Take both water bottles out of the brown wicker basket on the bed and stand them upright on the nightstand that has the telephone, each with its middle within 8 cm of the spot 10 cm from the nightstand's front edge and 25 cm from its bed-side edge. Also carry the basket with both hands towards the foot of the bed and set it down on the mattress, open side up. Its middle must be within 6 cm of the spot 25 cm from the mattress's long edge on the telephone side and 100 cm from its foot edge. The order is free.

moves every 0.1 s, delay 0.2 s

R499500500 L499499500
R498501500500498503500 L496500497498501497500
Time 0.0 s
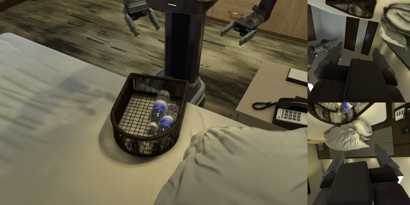C543 R489636501546552428583504556094e467548580 L580657523426517435566501425094e628578561

R496503499499494508497 L490500492495503491497
R494506496498489513500 L483501485492506485500
R491509495498485519500 L477501480489508480497
R489510494497482523500 L473502476486509476500
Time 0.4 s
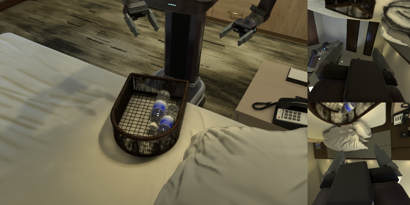C543 R488638501546555430579511561091e466548580 L577657520426520436564492423091e627577558

R488511494497480524495 L472502474485510473500
R488511494497480525500 L472502473485511473500
R488511493497480526500 L472502473485511473495
R488511493496480526500 L473502474484512473500
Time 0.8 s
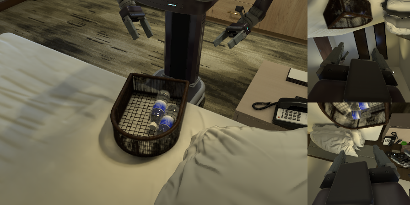C543 R484642498544567440551536578086e465549576 L567659509427536442543457420088e619570542

R487511493496481526496 L475501476484512473500
R486510493496481526500 L476501476484512473500
R486510493496481526500 L477501478485513473496
R486510492496481526500 L478500478485514473500
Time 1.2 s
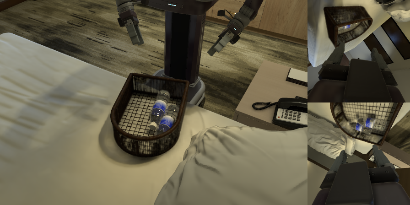C543 R479647494533578447509554584082e465551572 L556660498434551445506430428083e602562526

R486510492496482526495 L479500479485514474500
R486510492495482526500 L480500479485514474500
R486510492495482526500 L481500480485514474497
R486509492495482526500 L482499480486515474500
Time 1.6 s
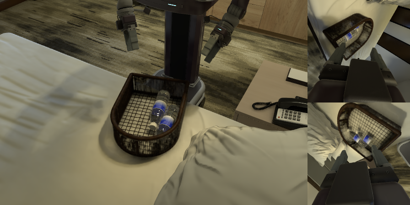C543 R473652490516584448464554576077e467553568 L547661488446564445463424447079e583555517

R486509491494482527496 L482499480486515474500
R486509491494482527500 L482498481486515474500
R486509491494482526500 L483498482486515474496
R487508491494483525500 L483499482487515474500
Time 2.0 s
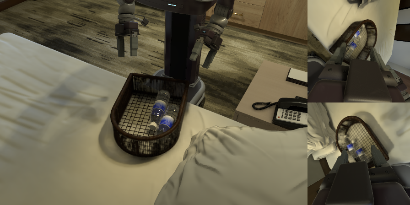C543 R467657485499582443426538556073e469558566 L539662478460571443426438475076e564551515

R487507491494484525497 L482499481487515474500
R489506493495486521500 L483498481487515475500
R492505495496489516500 L484497482487514476500
R495503498498494509500 L487498486489512480500
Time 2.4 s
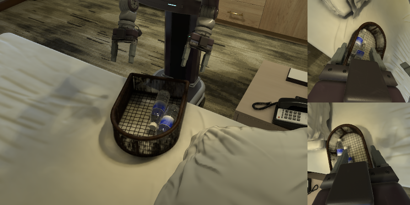C543 R461660480486573433406511531070e471565566 L532662470474573437405470504072e550550515

R498501501499498504500 L490498490492509485497
L494498494495505491497
L497498498497502496500
hold
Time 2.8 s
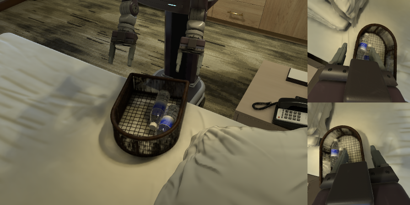C543 R460662479483569430403500523070e471569565 L527662464483570431403498522069e541552515

L500499501500500500500
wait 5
R499498502 L500498502
hold
hold
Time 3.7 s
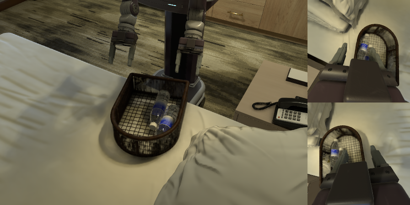C543 R460662479483569430403500523070e471569565 L527662463483570430403500523069e539553515

hold
R500500501
R500504501e500506501 L500504501e499504497
R500511502e500513501 L500511501e499513496
R500519501e500520499 L500519501e498520495
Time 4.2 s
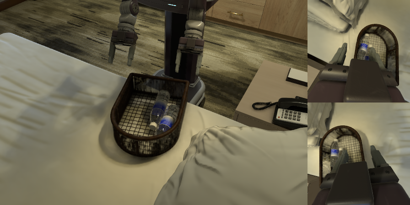C543 R460662479483569430403500523070e471569566 L527661463483570430403500523069e539552516

R500520501e500520499 L499519501e498520497
R500516501e500517500 L499516501e499517499
R500513501e500515500 L500513501e500515500
R500514502e499515500 L500514501e500515500
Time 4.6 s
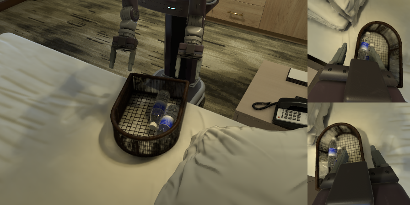C543 R460669479483569430403500523070e471576565 L527669463483570430403500523069e539559514

R500515501e499516500 L500514501e500516500
R499514501e499516500 L500514501e500516500
R499513501e499515500 L500513501e500515501
R500515501e500516500 L500515501e500516500
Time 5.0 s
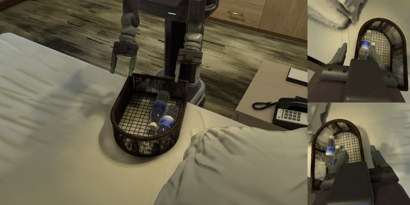C543 R460676479483569430403500523070e471583566 L527676463483570430403500523069e539566514

R500515501e500516499 L500515501e499516500
R500515501e500516500 L500514501e499516500
R500510501e500512501 L500510501e500511503
Re500506502 Le501506504
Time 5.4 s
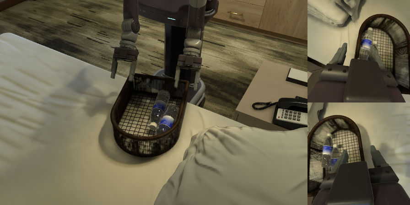C543 R460682479483569430403500523070e471590565 L527682463483570430403500523069e539573514

hold
hold
L499499501
hold
